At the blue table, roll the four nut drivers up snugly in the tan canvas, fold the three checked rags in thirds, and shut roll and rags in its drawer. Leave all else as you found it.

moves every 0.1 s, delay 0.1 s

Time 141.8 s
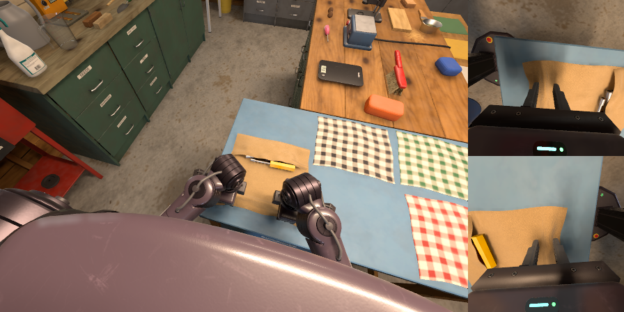C558 R543652296504599514472515405028e569618205 L502652309504599514528485595028e432619244

R510489510510500497500 L498489514510501497500
R513492513508500498495 L497492518508500497495
R514493514507500498500 L497493519507500497500
R515493514507500498492 L496492519507500498492
R515493514507500498500 L496492520507500498500
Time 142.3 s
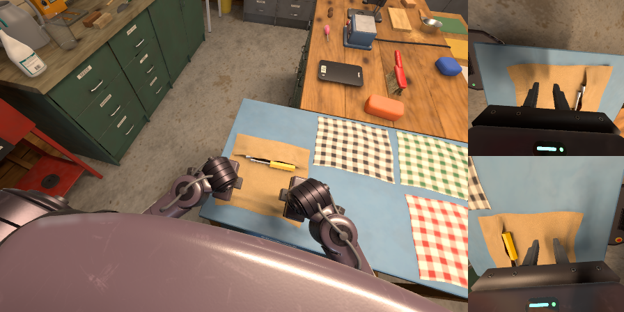C558 R549646302510594532473533410028e581616205 L500647317510594532527466590028e422616250

R514493513507500498500 L497494518507500498500
R509496508 L498496510
L498498503
hold
R499499498
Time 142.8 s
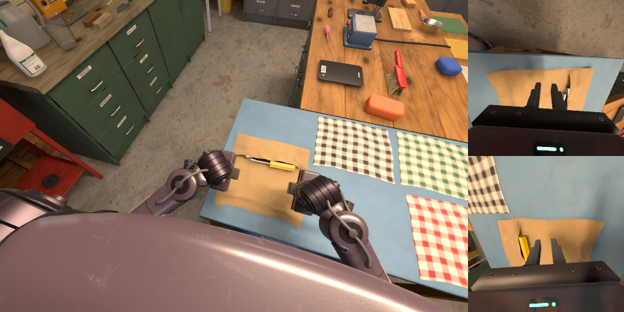C558 R555644308512591540474542413020e585614206 L499644324512591540526458587020e419615253

hold
hold
R505504508495500501494 L503504509495500502494
R510509517490500503489 L506509517490500503489
R511511519488500504500 L508510519488499504500
